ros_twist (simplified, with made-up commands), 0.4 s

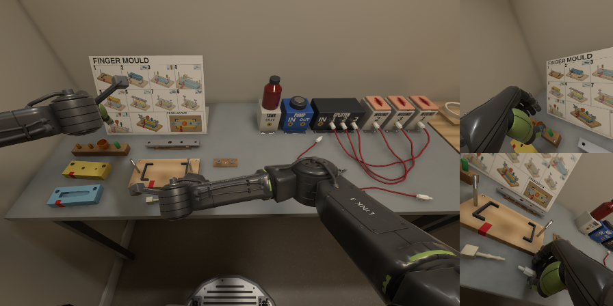R 381 125 19, 0 8 -100, 99 -17 -1, 25, tips 15 27 124, 21 67 125, 4 67 125, -12 67 121, -27 69 109. L 536 365 219, 46 8 -89, -56 -75 -36, 25, tips 15 -27 124, 21 -66 125, 4 -67 125, -12 -67 121, -27 -69 109. Base. Head 0 50. Camera 100 3 574, 64 0 -77, 0 -100 0

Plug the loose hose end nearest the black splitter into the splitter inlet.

right_twist: {linear: {x: 0.000, y: 0.000, z: 0.031}, angular: {x: 0.00, y: 0.00, z: 0.00}}
right_gripper: {position: 0.025}
right_thumb: {thumb_x: 0.000, thumb_y: 0.000, thumb_z: 0.000}
right_index: {index_x: 0.000, index_y: 0.000, index_z: 0.000}
right_middle: {middle_x: 0.000, middle_y: 0.000, middle_z: 0.000}
right_ring: {ring_x: 0.000, ring_y: 0.000, ring_z: 0.000}
right_little: {little_x: 0.000, little_y: 0.000, little_z: 0.000}
left_twist: {linear: {x: 0.000, y: 0.000, z: 0.000}, angular: {x: 0.00, y: 0.00, z: 0.00}}
left_gripper: {position: 0.025}
left_thumb: {thumb_x: 0.000, thumb_y: 0.000, thumb_z: 0.000}
left_index: {index_x: 0.000, index_y: 0.000, index_z: 0.000}
left_middle: {middle_x: 0.000, middle_y: 0.000, middle_z: 0.000}
left_ring: {ring_x: 0.000, ring_y: 0.000, ring_z: 0.000}
left_little: {little_x: 0.000, little_y: 0.000, little_z: 0.000}
cmd_vel: {linear: {x: 0.000, y: 0.000}, angular: {z: 0.000}}
head: {pan: 0.00, tilt: 0.00}
